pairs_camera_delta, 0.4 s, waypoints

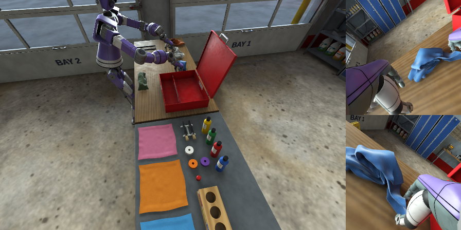R 64 -444 1494, 2 64 76, 98 -15 10, 14, tips 15 26 124, 16 67 124, 6 44 73, -10 40 66. L -39 -676 1539, -8 65 75, -98 8 -18, 24, tips 15 -19 124, 15 -74 126, 6 -43 74, -10 -40 66. Base. Camera 1734, -2 -64 -76

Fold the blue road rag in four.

R: position x=+0 y=+0 z=-1 rotation rx=+0.0 ry=+0.2 rz=+0.0 grip=-10 thumb thumb_x=+1 thumb_y=+9 thumb_z=-1 index index_x=+1 index_y=-9 index_z=-1 middle middle_x=+0 middle_y=+0 middle_z=-2 ring ring_x=+0 ring_y=+0 ring_z=-2 | L: position x=+0 y=+0 z=+0 grip=-1 thumb thumb_x=+0 thumb_y=+0 thumb_z=+0 index index_x=+0 index_y=+0 index_z=+0 middle middle_x=+0 middle_y=+0 middle_z=+0 ring ring_x=+0 ring_y=+0 ring_z=+0 | base forward=-1 left=+0 turn_left=+0.0
